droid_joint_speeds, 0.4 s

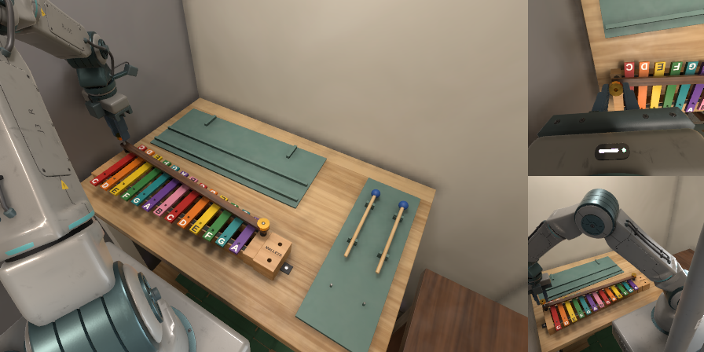R joints -66 39 -19 92 15 52 42, 396 442 925, -1 0 -100, 0 -100 0, 24. Torso joints 517. Camera 67 -213 1436, 58 36 -73, 53 -85 1

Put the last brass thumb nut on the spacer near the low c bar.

[0.00, 0.00, 0.00, 0.02, 0.00, -0.02, 0.00, 0.83, 0.000]
